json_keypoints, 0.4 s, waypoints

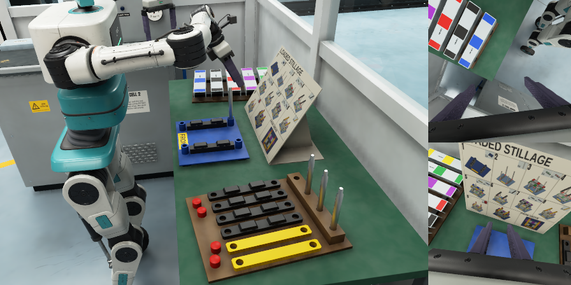R 530 26 1034, 45 8 -89, 19 -98 0, 38. L 260 501 1072, 0 0 -100, -81 -59 0, 128. Base. Camera 336 -1135 1539, 7 84 -55, 99 -11 -4
{"right": {"points": [476.6, 16.5, 1140.8, 524.7, 54.8, 1033.7, 535.4, -2.3, 1033.8]}, "left": {"points": [259.8, 501.4, 1192.0, 200.0, 457.4, 1072.2, 319.3, 544.9, 1071.9]}, "base": [0.0, 0.0, 0.000]}

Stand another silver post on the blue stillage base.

{"right": {"points": [522.9, -120.3, 1137.6, 572.7, -84.9, 1030.3, 580.2, -142.4, 1030.5]}, "left": {"points": [259.9, 500.9, 1192.4, 200.0, 457.0, 1072.6, 319.4, 544.5, 1072.3]}}
